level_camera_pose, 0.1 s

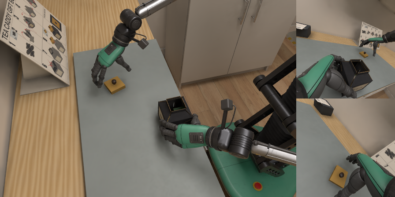R -141 667 652, 1 100 0, -82 1 -57, 96, tips 15 -21 118, 21 109 123, 4 109 124, -12 109 120, -28 103 103. L 85 669 457, -20 57 80, 97 0 24, 93, tips 16 9 124, 21 -99 125, 5 -97 126, -12 -98 122, -28 -93 108. Base. Camera 742, -1 77 63, 100 2 0
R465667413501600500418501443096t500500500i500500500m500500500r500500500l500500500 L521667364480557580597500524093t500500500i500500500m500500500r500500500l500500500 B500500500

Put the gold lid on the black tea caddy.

R465669413t500505503i500487502m500487501r500489501l500496502 L521668364481557580597499524077t499484503i499509501m500509500r500501500
